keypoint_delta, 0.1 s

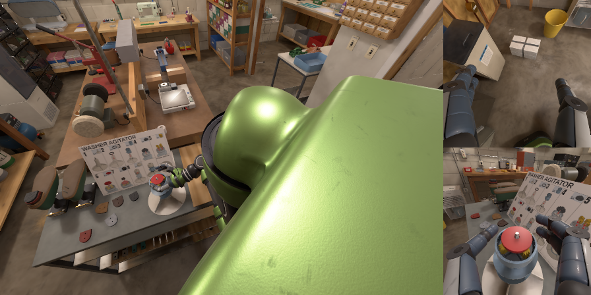R -301 681 396, -95 25 19, 16 -15 98, 63, tips 0 -41 145, 12 39 146, -12 40 147. L -445 789 -599, -48 74 -48, -55 18 82, 126, tips 0 75 145, 12 -74 147, -12 -74 147. Base. Head -66 50. Camera 909, 0 76 64, 100 0 0

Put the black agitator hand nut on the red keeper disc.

R500479500500502496501500504t500500500i500500500m500500500 L500500500 B500500500
